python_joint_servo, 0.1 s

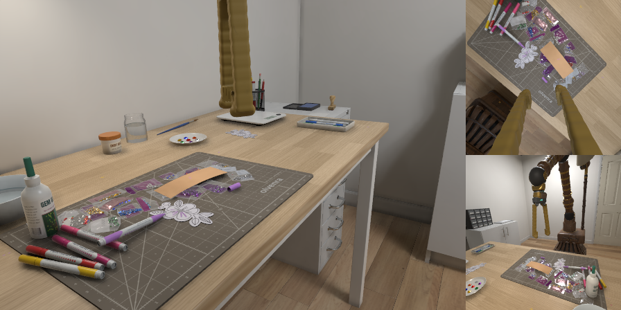R joints 3 29 96 -1 55 -53, 880 -44 929, 0 -1 -100, 77 -64 0, 62. Camera 535 444 1030, 56 -76 -32, -81 -58 -4
arm.servo_j([0.048, 0.510, 1.670, -0.010, 0.965, -0.923])
arm.gripper.move(0.062)

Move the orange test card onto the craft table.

arm.servo_j([0.046, 0.577, 1.611, -0.003, 0.937, -1.083])
